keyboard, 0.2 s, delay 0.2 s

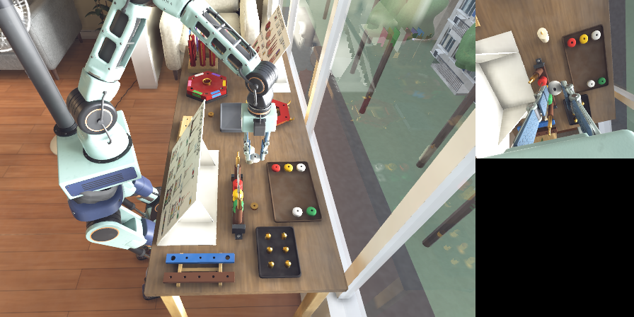R 71 706 638, 1 100 0, 100 -1 3, 33. Base. Camera 921, 2 75 66, 100 -2 0

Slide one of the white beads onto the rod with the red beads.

> a14 r3 s4 x6
